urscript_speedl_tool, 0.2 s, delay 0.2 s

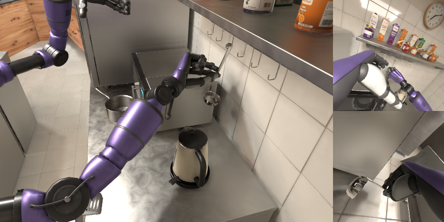R 227 471 955, 97 6 22, -20 -26 94, 0, tips 27 69 218, 42 92 220, 11 93 219, -18 75 98, -39 73 89. L -275 212 1076, 41 49 -77, -91 14 -40, 168, tips 26 18 216, 37 -182 218, 7 -183 219, -22 -184 213, -49 -181 180. Camera 829, 0 59 81, 100 0 0

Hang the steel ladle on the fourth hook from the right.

speedl(in_tool([0.018, -0.001, 0.010, -0.04, -0.07, -0.03]), a=5) # right
rq_move(255) # right
set_thumb([0.000, 0.000, 0.000]) # right
set_index([0.000, 0.000, 0.000]) # right
set_middle([0.000, 0.000, 0.000]) # right
set_ring([0.000, 0.000, 0.000]) # right
set_little([0.000, 0.000, 0.000]) # right
speedl(in_tool([0.000, 0.000, 0.000, 0.00, 0.00, 0.00]), a=5) # left
rq_move(0) # left
set_thumb([0.000, 0.000, 0.000]) # left
set_index([0.000, 0.000, 0.000]) # left
set_middle([0.000, 0.000, 0.000]) # left
set_ring([0.000, 0.000, 0.000]) # left
set_little([0.000, 0.000, 0.000]) # left
